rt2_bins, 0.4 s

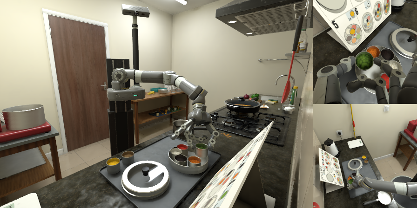R 798 235 94, 62 -34 -70, -46 -89 2, 51, tips 0 -39 176, 30 126 155, 0 35 179, -30 -25 119. Camera 1299 -174 419, -91 35 -22, 36 93 0

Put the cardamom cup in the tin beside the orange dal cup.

0 128 128 108 128 128 128 195 128 128 128 128 128 128 128 128 128 128 128 128
